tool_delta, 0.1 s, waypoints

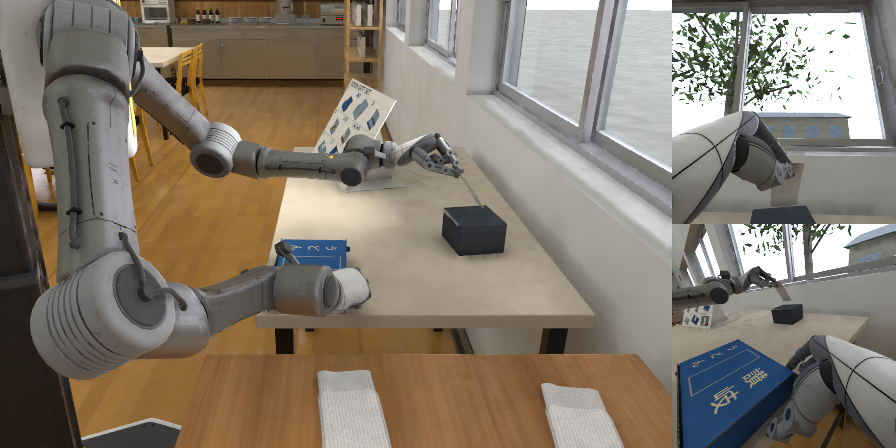R -7 543 943, -27 71 65, 88 -10 47, 50, tips 11 6 134, 16 96 136, 7 47 80, -10 44 71. L 272 389 1247, 72 47 -52, -67 68 -31, 0, tips 18 -45 134, 18 -55 135, 7 -48 68, -11 -47 60. Base. Camera 573, 0 39 92, 100 0 0

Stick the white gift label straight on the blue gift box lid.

R500500500500500499501t500500500i500500500m500500500r500500500 L505503496500500501501t504467482i507533481m500500500r500501500 B500500500
